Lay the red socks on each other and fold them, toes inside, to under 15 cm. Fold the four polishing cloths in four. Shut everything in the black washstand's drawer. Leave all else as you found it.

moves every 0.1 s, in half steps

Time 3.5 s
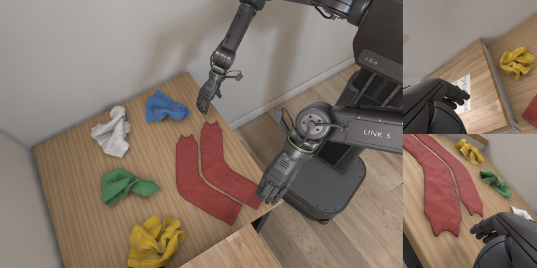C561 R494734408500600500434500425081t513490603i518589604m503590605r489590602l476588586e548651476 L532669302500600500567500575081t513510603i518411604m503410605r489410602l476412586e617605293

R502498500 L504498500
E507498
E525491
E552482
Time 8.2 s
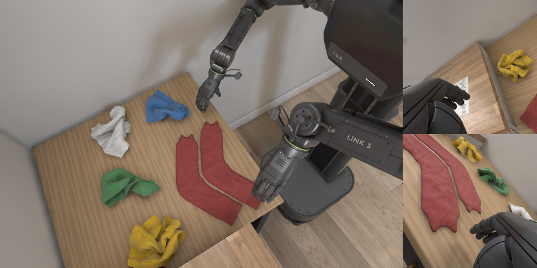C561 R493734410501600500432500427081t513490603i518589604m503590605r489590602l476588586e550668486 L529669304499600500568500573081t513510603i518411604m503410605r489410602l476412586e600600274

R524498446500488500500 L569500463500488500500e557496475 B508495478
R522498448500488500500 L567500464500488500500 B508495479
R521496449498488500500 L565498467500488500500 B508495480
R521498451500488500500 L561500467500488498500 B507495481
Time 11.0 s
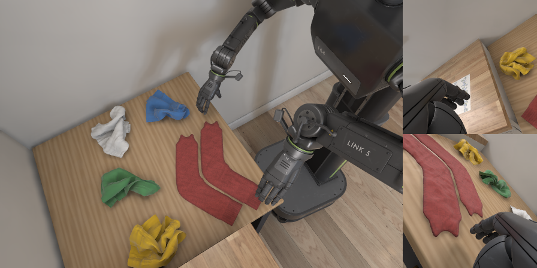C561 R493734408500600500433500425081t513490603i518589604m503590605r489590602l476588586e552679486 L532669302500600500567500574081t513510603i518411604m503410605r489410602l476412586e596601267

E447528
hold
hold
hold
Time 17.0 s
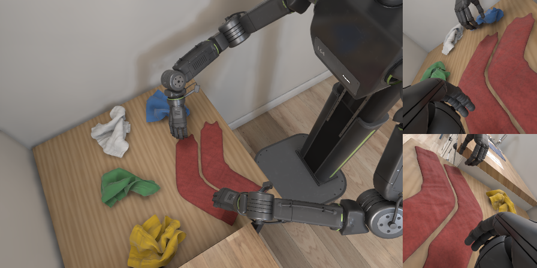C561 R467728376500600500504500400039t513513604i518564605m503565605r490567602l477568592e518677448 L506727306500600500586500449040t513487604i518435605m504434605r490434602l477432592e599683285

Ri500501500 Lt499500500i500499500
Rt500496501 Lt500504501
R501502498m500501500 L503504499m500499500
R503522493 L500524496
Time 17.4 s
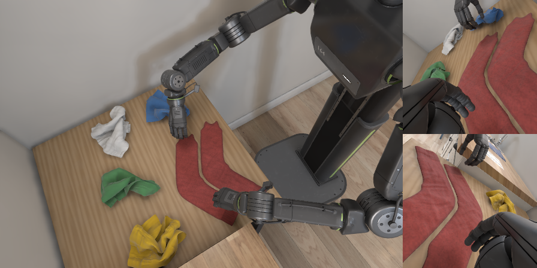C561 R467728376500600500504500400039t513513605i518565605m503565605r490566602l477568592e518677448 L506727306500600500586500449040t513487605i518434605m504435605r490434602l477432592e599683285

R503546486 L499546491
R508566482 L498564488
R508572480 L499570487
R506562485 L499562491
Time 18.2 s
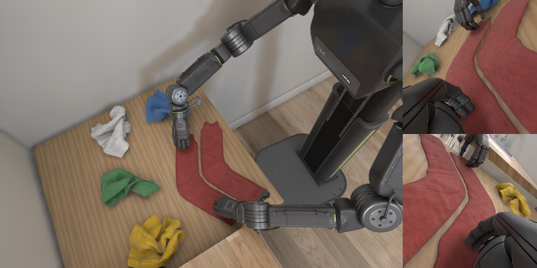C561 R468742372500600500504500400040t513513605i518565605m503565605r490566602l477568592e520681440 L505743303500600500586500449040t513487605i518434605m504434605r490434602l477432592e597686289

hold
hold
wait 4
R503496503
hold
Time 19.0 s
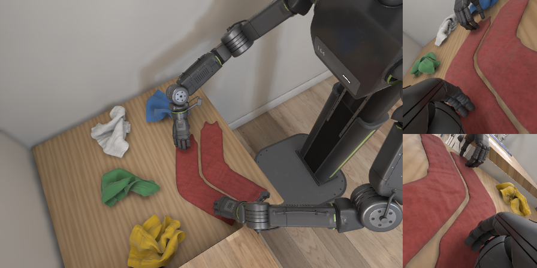C561 R468743372500600500504500400040t513513605i518565605m503565605r490566602l477568592e520681440 L505743303500600500586500449040t513487605i518434605m504434605r490434602l477432592e597686289

hold
R502498501
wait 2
R502502501 L502502501
R502506501 L502506501
R502510501 L501510503
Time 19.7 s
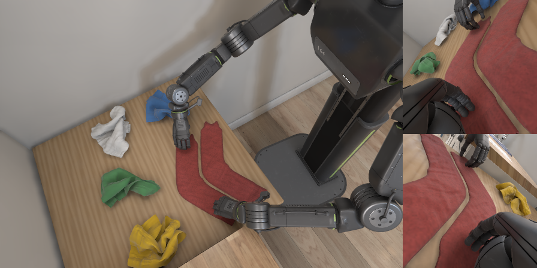C561 R468743372500600500504500400040t513513605i518565605m503565605r490566602l477568592e520681440 L505743303500600500586500449040t513487605i518434605m504434605r490434602l477432592e597686289

R502510501 L501510503
hold
L502504501
hold
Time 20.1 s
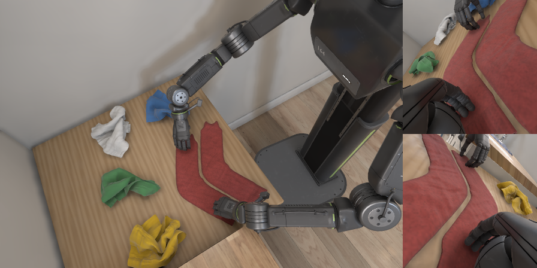C561 R468744372500600500504500400040t513513605i518565605m503565605r490566602l477568592e520681439 L505744303500600500586500449040t513487605i518434605m504434605r490434602l477432592e597686290

hold
hold
R502502501 L502504501
R502506501t500502500i500498500m500498500r500497500l500498500 L502506501t500497499i500502500m500502500r500502500l500502500
R503506499t500506499m500499500r500494500l500494500 L501506503t500491499i500504500r500506500l500506500
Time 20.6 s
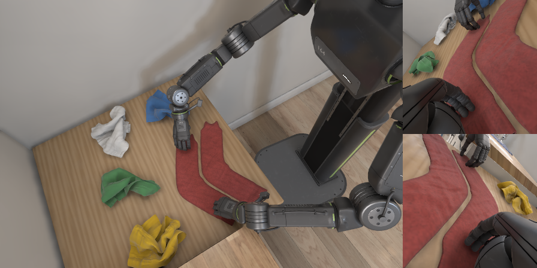C561 R468745372500600500504500400039t513514605i518565605m503565605r490565602l477567592e521681439 L505745303500600500586500449040t513487604i518435605m504435605r490435602l477433592e597686290

R502504496t500503500m500498500r500498500l500498500 L499506502t501481496i500509499m500504499r500505500l500505500
Rt500507499i500496500m500498500r500495500l500495500 L498506504t503470491i500515497m500508498r500504500l500504500
R502502496t502520495i500489498m500494499l500496500 L497504503t504466486i500519495m500511497r500504500l500503500
R502502496t503533488i500482496m500491498r500496500 L497504503t503477489i499516495m500510498r500505500l500505500
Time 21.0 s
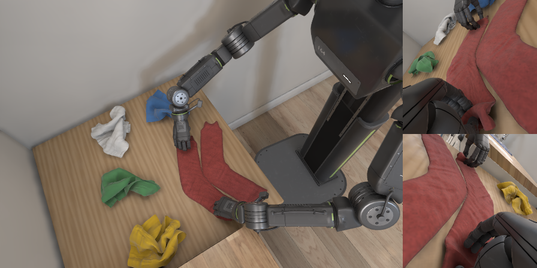C561 R468745371500600500504500400020t514527602i518558604m503561604r490560602l477561592e520681438 L505745304500600500586500449000t515458597i518447603m504444603r490441602l477439592e596686290

R502502496t504533485i499480494m500489497r500496500l500496500 L497502503t501491497i499510498r500506500l500506500
Rt502521490m500490498r500495500l500495500 L498500504t500496500i499509499m500504501r500506500l500506500
R502500496t502512494i499488496m500493499r500494500l500494500 L498500504t500497500r500505500l500505500
R502500496t502511495i500488497r500495500l500495500 L496502505t500498500i500508498m500502501r500505500l500505500
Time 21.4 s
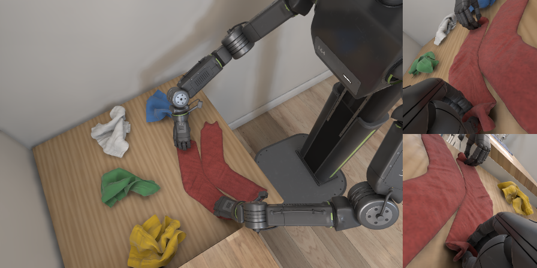C561 R468745370500600500504500400000t514540598i517553604m503552603r490554602l477556592e520681438 L504745304499600500586500449000t514459599i517449604m504449603r490448602l477446592e596686291

R502500494t502512494i500487496m500495499r500496500l500496500 Lt500499501m500502500r500504500l500505500
R502500494t502512494i500486496m500495499r500496500l500496500 L496504505t500500501i500506498r500503500
Rt502516492i500484495m500493498 Lt500497500i500508498m500502500r500502500
R502502494t503517491i500483494r500497500l500497500 L497504503t501489495i500512496m500504499r500502500
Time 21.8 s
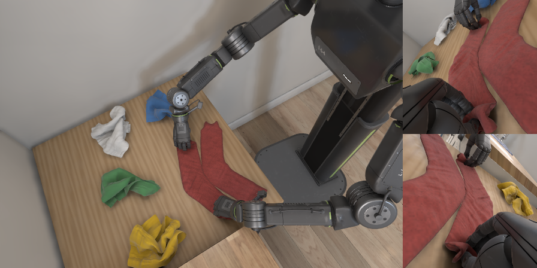C561 R468745370500600500504500400000t514540599i517552605m503551604r490550602l477551592e520681437 L503745305500600500586500449000t514461600i517450604m504450604r490451602l477450592e595686291

R502502494t503519489i500482493m501493497 L497504503t502484491i500514494m500506498l500501500
R502502494t503521488i499481492m501492497r500498500l500498500 L496504505t503479487i500517493m500507497r500502500
R502502494r500498500 Lt503478487l500502500
R500502494t503521487m500492497 L498504506m501506498
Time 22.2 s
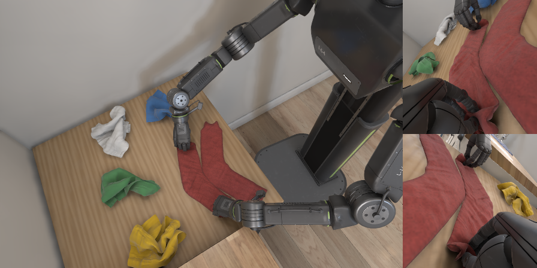C561 R468745369500600500504500400000t512540600i513552605m503550604r490547602l476549592e520681436 L502745305499600500586501449000t516459599i523451604m503453603r490453602l476451592e594686292

Rt505522487i503480492l500499500 L498504504t502479487i494517493m501506498r500502500l500502500
R502502496t505522487m501492497 Lt502479487
Rr500499500 L499504502i495518492m500507497r500502500l500502500
Ri504479492m501491497l501499500 Lt505479487i500521491
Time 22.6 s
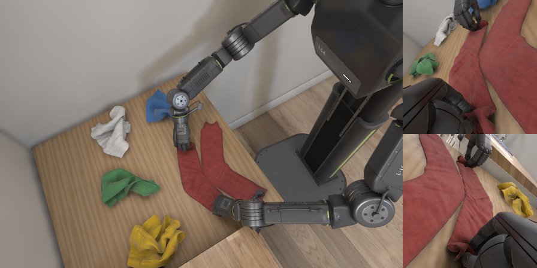C561 R468745369500600500504500400000t512540600i513552605m503550604r490547602l476548592e520681436 L502745305499600500586501449000t512457599i515449605m503453604r490455602l476453592e594686292

Lm501508497
Rt505523486r500499500 Lr500501500
Ri504478491m501491496r500499500l500499500
Ll500501500
Rr500499500l500499500
Rm500490496
Rl500499500
Rt505524485
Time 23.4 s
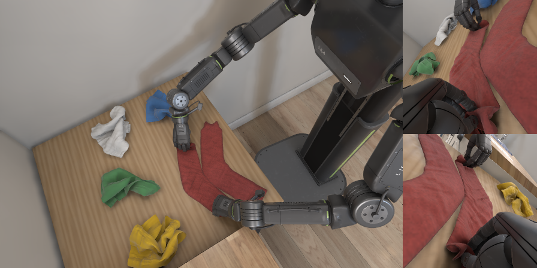C561 R468745368500600500504500400000t513539600i514552605m503549605r490545602l477546592e520681436 L502745305499600500586501449000t515457599i521450605m504454604r490456602l476455592e593686292

Rr500499500
Rt505525485 Lm500508496
R503498499 L503500503
R505484498 L503488503
R506472496i503477490m501490495 L500474504t502479486r500501500
R506460496l500499500 L500462506
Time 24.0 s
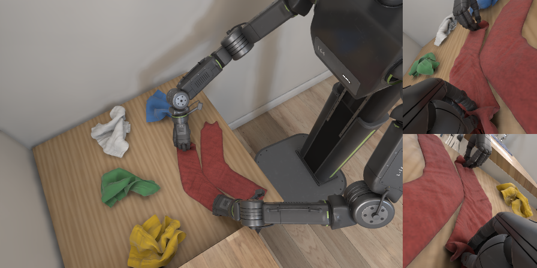C561 R468743368500600500504500400000t513540601i514552606m503549605r490544603l477546592e520681437 L502744305500600500586500449000t515457599i521449606m503455604r490456602l476455592e594686291

R510454498 L501454507i495522490
R513452501r500499500 L507452509
R516452502t503525484 L510452508
R517452505i500476490 L511452511t503479486
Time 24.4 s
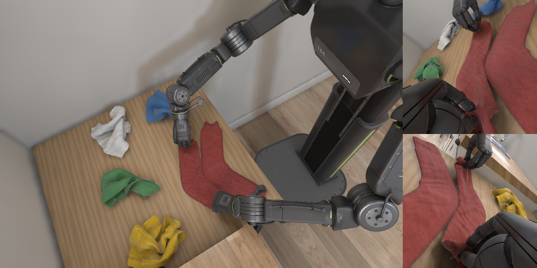C561 R470736367500600500504500400000t515540601i517553606m502547605r490543603l477545592e520680441 L502736307500600500586500449000t514457599i519449606m503455604r490457602l476455592e595685289

R522458509 L516458513
R532470517 L525470517
R540484523m502491496l500499500 L535484521l500501500
R548492526i500475489 L541492521
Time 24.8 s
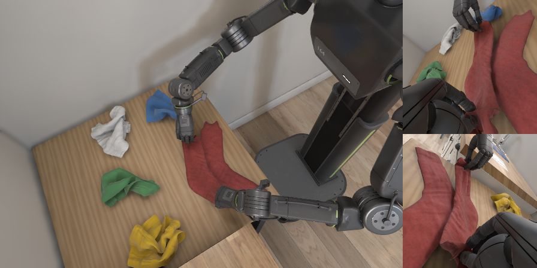C561 R473731369500600500504500400000t515540601i516553606m502547605r490543602l477545592e521680447 L505731308500600500586500449000t514457599i519449606m503455604r490457602l476455592e598684287

R549494527 L543494522
R549494527m500490495 L544494525
R549496527 L542494524
R549496527r500499500 L544496525
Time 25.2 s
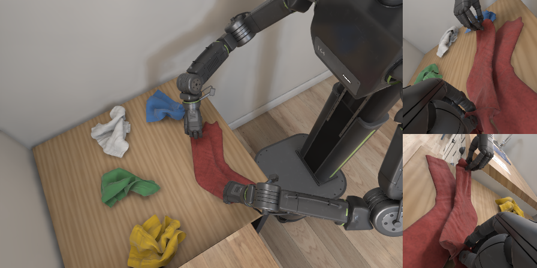C561 R481730374499600500504500400000t516540601i519552606m503545604r490543602l477544592e525682454 L512730312500600500586500449000t514457599i519449606m503455604r490457602l476456592e604685286

R542496524t502526484 L537496522
R528496516 L526498515
Rt502526483 L514498508
Ri497474489l500499500
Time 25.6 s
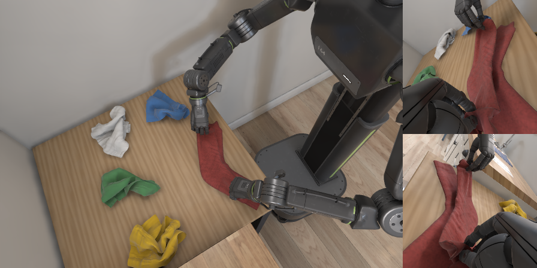C561 R486730377500600500504500400000t516541601i519553606m503541602r490542602l477544592e527682459 L516730315500600500586500449000t514457599i519449606m503455604r490457602l476456592e608685286

Rr500499500
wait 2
Rt502526483
hold
R506504502i496474488m501496498 L504504502
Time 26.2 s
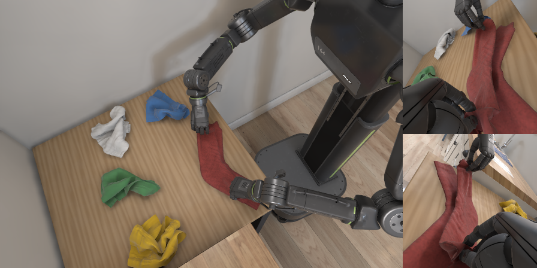C561 R486730377500600500504500400000t516542601i520553607m503541602r490541602l477543592e527682459 L517730315500600500586500449000t514457599i519449606m503455604r490457602l476456592e608685286

R511510505 L508510506
R515516506 L511516509
R518518508m500495498 L513518510
R518520508 L515518511
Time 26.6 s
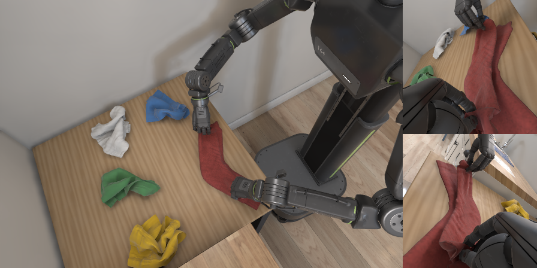C561 R488731377500600500504500400000t516542601i520553607m504542602r490541602l477543592e528683460 L517732316500600500586500449000t514457599i519449606m503455604r490457602l476456592e609686286

R518520508 L515520511
R518522508l500499500 L515522511
R518526508 L516526509
R520528508 L518528509
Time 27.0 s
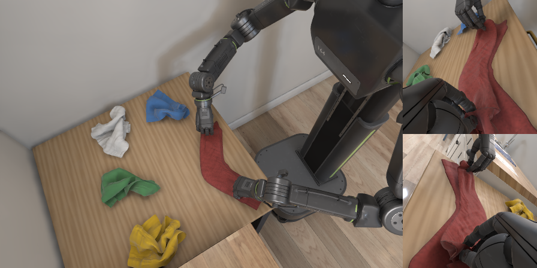C561 R491735378500600500504500400000t516541601i520553607m504541603r490541602l476542592e530684461 L520736318500600500586500449000t514457599i519449606m503455604r490457602l476456592e611687287

R520530508 L520530510
R518530508 L516530509
R515528506 L514528508
R509522504 L510522506
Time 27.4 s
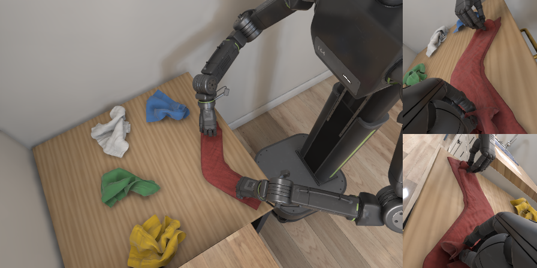C561 R493740380500600500504500400000t516541601i520553607m504541603r490541602l476542592e533685462 L522740319500600500586500449000t514457599i519449606m503455604r490457602l476456592e613688288

hold
hold
R504500502
hold
hold
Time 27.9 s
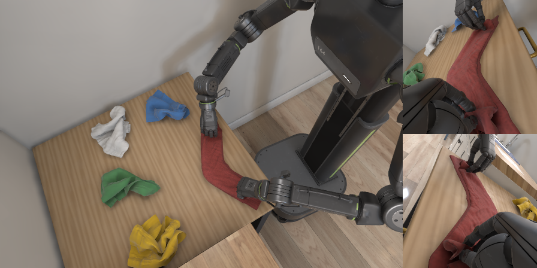C561 R494742380500600500504500400000t516541601i520553607m504541603r490541602l476542592e533685462 L523742319500600500586500449000t514457599i519449606m503455604r490457602l476456592e613688289

R503500503 L506500502
R507502505 L507500503
R508502506 L509500504
R508502506 L511500505
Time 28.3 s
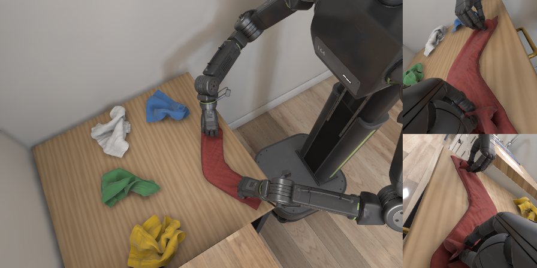C561 R494742380500600500504500400000t516541601i520553607m504541603r490541602l476542592e534685463 L524742320500600500586500449000t514457599i519449606m503455604r490457602l476456592e614688289

R507500505t500518489i497478491m500498499r500501500l500502500 L509500504t502486492i497518493m501505498r500499500l500498500
R504500506t498502499i498488496m499503501r500505500l500505500 L508500501t499502501i498508497m500499500r500495500l499495500
R504500506t497488502i499497498m499509502r500506499l500510500 L507500499t499514504i499501499m500495501r500493500l500494500
R501500507t497488503i501495498m500508503r500507500l500507500 L508498497t498516505m500494501r500493500l500494500
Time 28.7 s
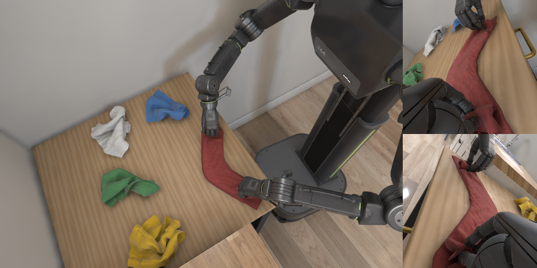C561 R495742381500600500504500400000t515537602i518551606m503545604r490545602l476548592e534685463 L525742320500600500586500449000t514462601i517449605m503452604r490452602l476451592e615688289

R501498507t496482503i500500498m500513502r500507500l500508500 L508498497t498520505i501499499m500491501r500493500l500493500
R501498507t497490502i500501500m500508502l500504500 L508498497t499511502m500495501r500496500l501495500
R501498507t499492501i500506500m500511501r500507500l500507500 Lt500507500i500495500m500495500r500495500l501494500
R501500507t500499500i500504500m500503500r500504500l500503500 L507500499t500501500i500497500m500499500r500497500l501497500
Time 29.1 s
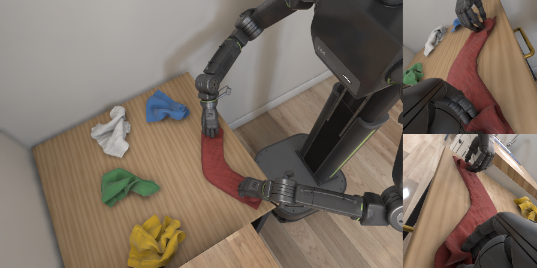C561 R495742382500600500504500400019t512524605i518553605m503557606r490553602l476556592e534685464 L526742319500600500586500449019t513477604i518446605m503445605r490446602l477444592e616688288

R501500507t501496499i500506500m500503499r500507500l501506500 L507500499t500503500i500495500m500496500r500495500l500495500
R501498507t501499499i500502500m500499499r500503500l501502500 L508500497t500502500
R501498507t500495500i500506500m500504500r500506500l500506500 L508498497t500505500i500495500m500495500r500495500l500494500
R501498507t500497500i500503500m500502500r500503500l500503500 L508498497t500502500i500498500m500498500r500498500l500498500
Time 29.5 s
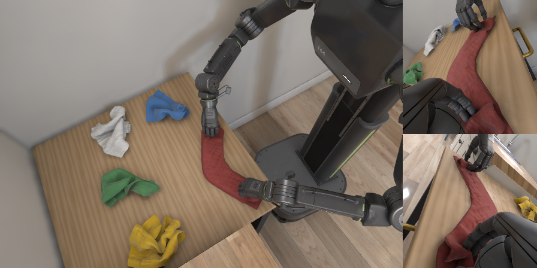C561 R495742383500600500504500400025t513521604i518558605m503559605r490559602l477560592e534685465 L527742319500600500586500449026t512480605i518441605m503441605r490441602l477439592e617687288

R501498507t500494500i500506500m500505500r500506500l500506500 L507498499t500505500i500495500m500495500r500495500l500495500
R501498507t500497500i500502500m500502500r500502500l500502500 L507500499t500502500i500498500m500498500r500498500l500498500
Rt500494500i500506500m500506500r500506500l500506500 L507500499t500506500i500494500m500494500r500494500l500494500
R501500507t500497500i500503500m500502500r500502500l500502500 L508498497t500502500i500498500m500498500r500498500l500498500
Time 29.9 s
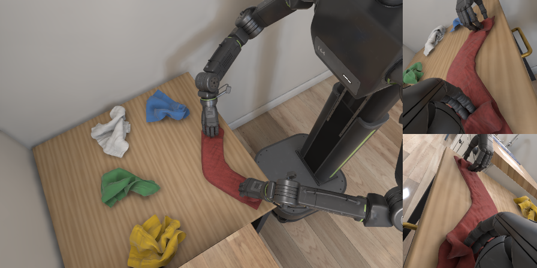C561 R495742384500600500504500400035t512516604i518563605m503564605r490564602l477566592e535684466 L527742318500600500586500449035t512484605i518437605m503437605r490436602l477434592e618687287

R501500507t500494500i500506500m500506500r500506500l500506500 L506498496t500506500i500494500m500494500r500494500l500495500
R501500507t500498500i500502500m500502500r500502500l500502500 L506498496t500502500i500498500m500498500r500498500l500498500
R501498507t500494500i500506500m500506500r500506500l500506500 L508500497t500507500i500494500m500494500r500494500l500496500
R501496507 L508496497l500497500
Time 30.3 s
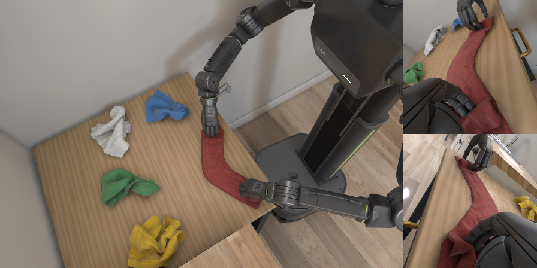C561 R495742385500600500504500400045t512511604i518568605m503568605r490569602l477571592e535684466 L528742318500600500586500449045t512489605i518432605m503432605r490432602l477431592e618687287

R502484505 L507484499l500497500
R502470505 L504470500l500497500
R501460503 L504460500
R501454503 L503454499
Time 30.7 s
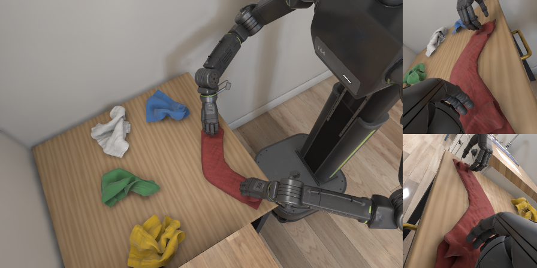C561 R495738386500600500504500400050t512508604i518571605m503571605r490571602l477573592e534683468 L529738317500600500586500449050t512492605i518430605m503430605r490429602l477427592e619685286

R501452503 L503452499
R501454503 L503454499
R503466503 L502466501
hold
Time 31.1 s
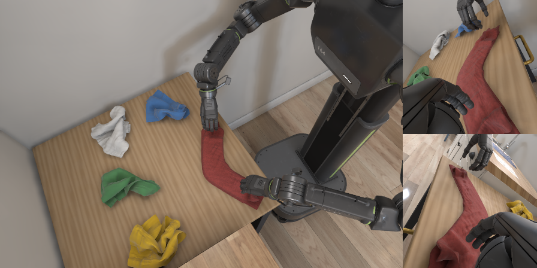C561 R495732386500600500504500400050t512508604i518571605m503571605r490571602l477573592e533681470 L529732317500600500586500449050t512492605i518430605m503430605r490429602l477427592e619684283

hold
R502496501
hold
hold
R501508487t500502500i499499500r500499500l500498500 L492508508t500499500i500501500r500501500l500502500
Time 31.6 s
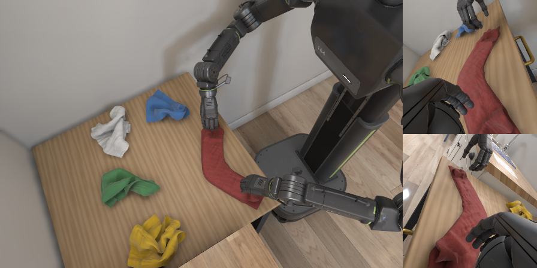C561 R495731386500600500504500400050t512508604i518571605m503571605r490571602l477573592e533680470 L529731317500600500586500449050t512492605i518430605m503430605r490429602l477427592e619683283

R502518475t500503500i499497500m500497500r500497500 L481518516t501494500i500504500m500502500r500502500l500503500
R500526463t501506500m500499500l500497500 L470526520t500498500i500503500l500502500
R502530460t500501500i500498500m500498500l500500499 L467530521t501492499i500504500r500502500l500501500
R501530470t500506500i500497500m500499500l500499500 L476530516t500501500i499500500m500501500
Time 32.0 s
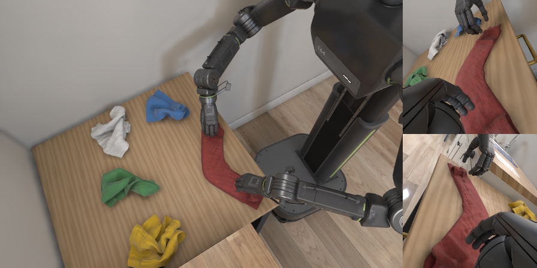C561 R495735381500600500504500400044t513512604i517568605m503569605r490568602l477570592e532683466 L524735320500600500586500449042t513487604i518433605m503431605r490431602l477430592e615686286

R502530484t500499500i500499500 L489530511t500501500i500499500m500501500
R502530494 L498530506
R503530499i500501500 L501530503t500501500
R502530501 L501530503
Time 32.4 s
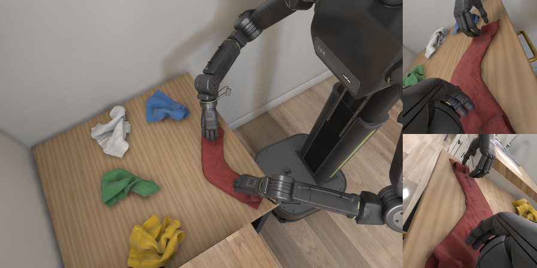C561 R495740379500600500504500400043t513512604i517567605m503568605r490568602l477570592e533685463 L523740321500600500586500449044t513489604i518432605m503432605r490432602l477430592e614688288

R502530501t500497500i500503500m500502500r500503500l500503500 L502530501t500502500i500498500m500498500r500498500l500498500
R501520503t500497500 L503520499
R502512505t500497500 L505512498t500503500i500498500m500498500r500497500l500498500
R501502507t500496500i500504500m500504500r500503500l501502500 L507504499t500503500i500497500m500497500r500497500l500498500
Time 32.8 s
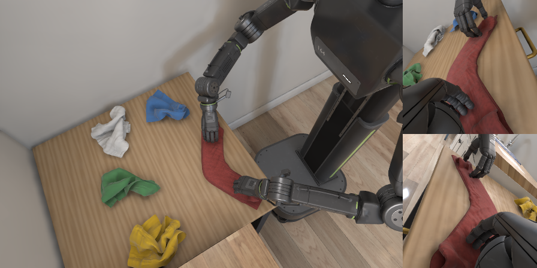C561 R495744380500600500504500400048t513509604i517570605m503570605r490571602l477573592e534686462 L524744321500600500586500449048t513491604i518430605m503430605r490430602l477427592e614689289

R501500509t500498500i500502500m500502500r500502500l500501500 L508500497
R501498509t500494500i500505500m500505500r500505500l500503499 L508498497t500504500i500496500m500496500r500496500l501499500
R501500509t500498500i500502500m500502500r500502500l500501500 L508498497t500502500i500498500m500498500r500498500l500499500
R502500510t500493500i500506500m500506500r500506500l500506498 Lt500505500i500496500m500496500r500496500l500497499
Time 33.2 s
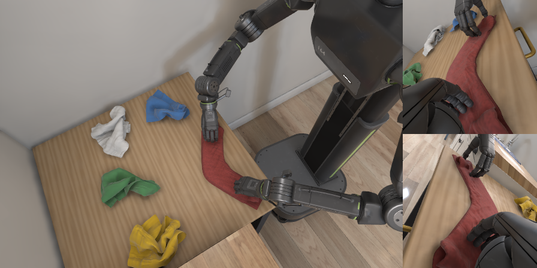C561 R495744381500600500504500400056t512505604i517574605m503574605r490575602l477576592e534686463 L525744320500600500586500449055t512494604i518427605m503427605r490426602l477425592e615688289

R502500510t500498500i500502500m500501500r500501500l500502499 L507500499t500502500i500498500m500498500r500498500
R502498510t500493500i500506500m500506500r500506500l500506498 L508500497t500505500i500495500m500495500r500495500l500495498
R501498509t500498500i500502500m500502500r500502500l500502499 L508498497t500502500i500498500m500498500r500498500l500498499
R501498509t500493500i500507500m500507500r500507500l500505498 L508498497t500505500i500495500m500495500r500495500l500496499
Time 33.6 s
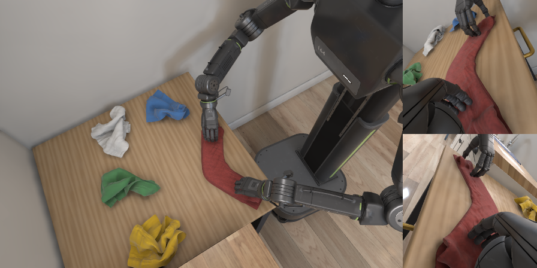C561 R495744382500600500504500400067t512500604i517579605m503579605r489579602l477580590e534685464 L525744320500600500586500449063t512498605i518423605m503423605r489422602l477422590e616688289

R501500509l500504498 L508498497t500504500l500497499
hold
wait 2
R502498501 L502500501
hold
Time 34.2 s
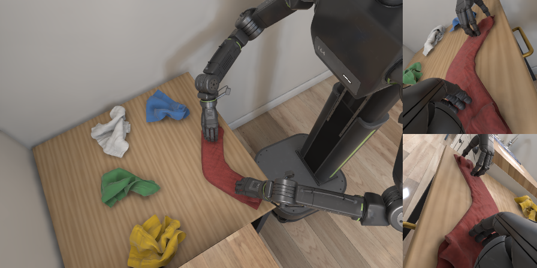C561 R495744383500600500504500400076t512495604i517584605m503583605r489584602l477582589e534685465 L526744319500600500586500449070t512502604i518419605m503419605r489419602l477418589e616688288

hold
R507494509 L513496501
R511492520 L524494499
R512492529 L532494496
R510494534 L534496492
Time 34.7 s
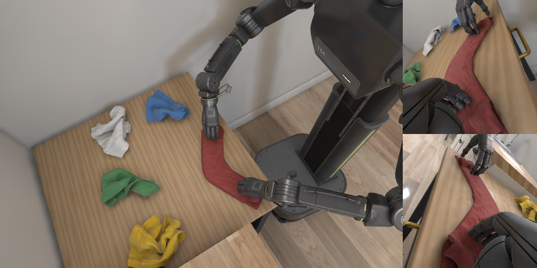C561 R496743385500600500504500400076t512495604i517584605m503584605r489584602l477582589e535684467 L529743319500600500586500449070t512502604i518419605m503419605r489419602l477418589e619687287

R506498537 L531498489
R504500536 L531498489
R502500538 L529498486
R504500538 L531500487
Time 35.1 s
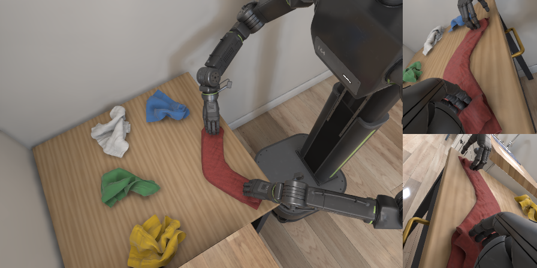C561 R496743391500600500504500400076t512495604i517584605m503584605r489584602l477582589e537682472 L533743317500600500586500449070t512502604i518419605m503419605r489419602l477418589e623685285

R504498538 L531500487
R504498538 L531500487
R504500538 L531500487
R504500538 L531500487
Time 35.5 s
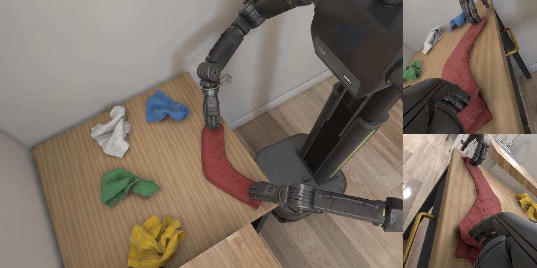C561 R497743397500600500504500400077t512495604i517584605m503584605r489584602l477582589e538680476 L538743315500600500586500449070t512502604i518419605m503419605r489419602l477418589e627682283

R502500538 L531500487
R503498536 L529498486
R500490526 L522488489
R500480515 L513478495
